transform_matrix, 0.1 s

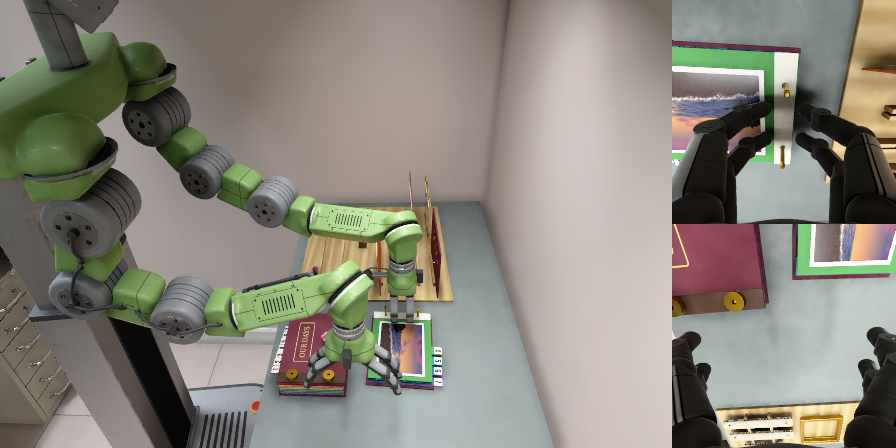R 473 -257 106, 0 0 -100, 98 -19 0, 126, tips 18 -88 138, 18 88 138, -18 88 138, -18 -88 138. L 611 -18 39, 2 1 -100, 16 99 1, 27, tips 18 21 146, 18 -21 146, -18 -21 146, -18 21 147. Base. Camera 465 -847 904, 0 82 -57, 100 -5 -7
right matrix: 0.189 0.982 0.000 0.473 0.982 -0.189 0.000 -0.257 0.000 0.000 -1.000 0.106; gripper: 0.126; thumb: 0.018 -0.088 0.138; index: 0.018 0.088 0.138; middle: -0.018 0.088 0.138; ring: -0.018 -0.088 0.138
left matrix: -0.986 0.165 0.016 0.611 0.165 0.986 0.010 -0.018 -0.014 0.013 -1.000 0.039; gripper: 0.027; thumb: 0.018 0.021 0.146; index: 0.018 -0.021 0.146; middle: -0.018 -0.021 0.146; ring: -0.018 0.021 0.147
base: 0.000 0.000 0.000

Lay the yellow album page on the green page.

right matrix: 0.189 0.982 0.000 0.473 0.982 -0.189 -0.001 -0.256 -0.001 0.000 -1.000 0.105; thumb: 0.018 -0.089 0.137; index: 0.018 0.088 0.137
left matrix: -0.986 0.165 0.016 0.611 0.165 0.986 0.010 -0.018 -0.014 0.013 -1.000 0.040; thumb: 0.018 0.022 0.146; index: 0.018 -0.022 0.146; middle: -0.018 -0.022 0.146; ring: -0.018 0.022 0.147
